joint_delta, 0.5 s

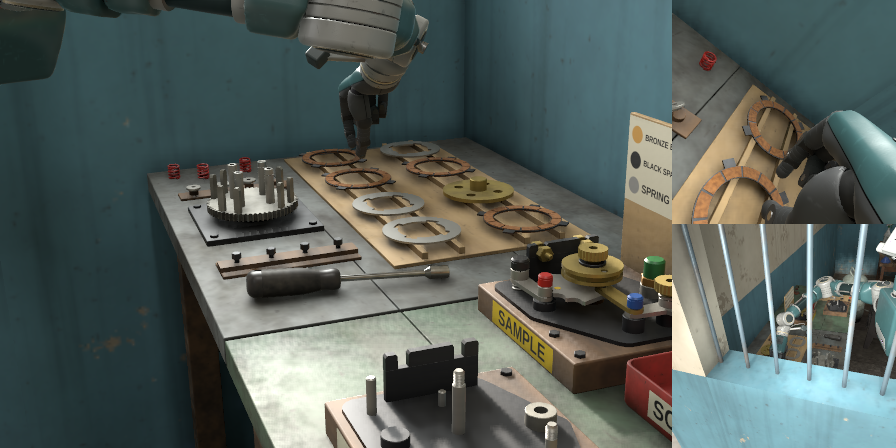R joints 78 48 -94 98 107 -39 -40, 530 -46 60, 4 13 -99, 24 96 14, 12, tips 15 28 124, 16 66 125, 6 44 75, -10 40 66, -21 39 59. Torso joints 669. Base. Camera -208 -1208 411, 49 81 -33, 85 -52 -3

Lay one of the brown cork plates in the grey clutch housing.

R490481495490485514510501t500500500i500500500m500500500r500500500l500500500 B500500500
